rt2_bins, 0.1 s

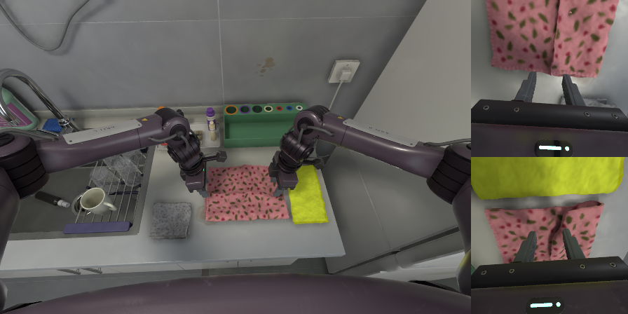R 458 -153 51, -6 14 -99, -100 -2 6, 42. L 465 80 51, -5 -16 -99, -100 0 5, 42. Base. Camera 128 -4 723, 56 -3 -83, -5 -100 0

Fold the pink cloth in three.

0 132 127 130 126 125 127 157 132 127 130 127 125 129 157 128 128 128
